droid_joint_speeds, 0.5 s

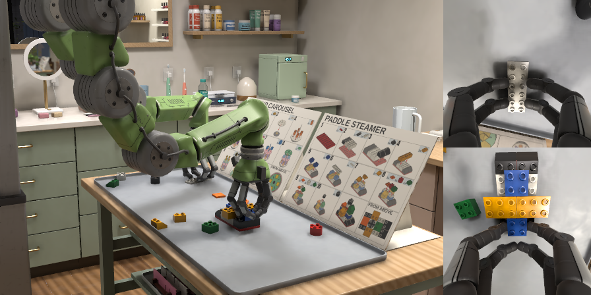R joints -11 5 19 81 131 133 140, 492 -114 869, -1 0 -100, 100 4 -1, 29, tips 18 -22 146, 18 23 146, -18 7 142, -18 -7 142. L joints 19 35 2 50 147 105 55, 584 366 829, 0 0 -100, -29 96 0, 25, tips 19 21 131, 18 -20 131, -18 -20 130, -18 20 131. Torso joints 797. Base. Camera -249 -1289 1348, 48 85 -21, 87 -49 0

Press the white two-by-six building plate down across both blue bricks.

[0.03, -0.08, 0.18, 0.05, -0.19, 0.27, -0.27, 0.64, 0.000, -0.019, 0.001, 0.000, 0.017, 0.001, 0.000, 0.040, 0.009, 0.000, -0.041, 0.009, 0.00, 0.00, 0.00, 0.00, 0.00, 0.00, 0.00, 0.88, 0.000, -0.012, 0.000, 0.000, 0.001, -0.002, 0.000, 0.001, 0.000, 0.000, 0.000, -0.001, 0.000, 0.000, 0.000, 0.000]
